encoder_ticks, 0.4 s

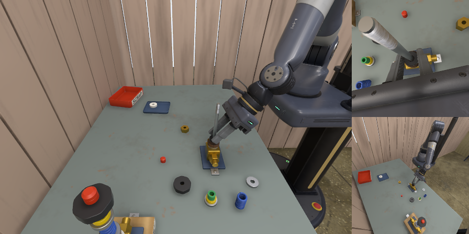R joints -47 42 103 -84 25 117, 468 301 96, 63 7 -77, 11 -99 0, 28. Torso joints 517. Base. Camera 567 712 444, 4 -83 -56, -100 -2 -3
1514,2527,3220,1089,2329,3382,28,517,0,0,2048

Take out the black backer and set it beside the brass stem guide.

1515,2401,3202,1366,2374,3073,1,517,0,0,2048
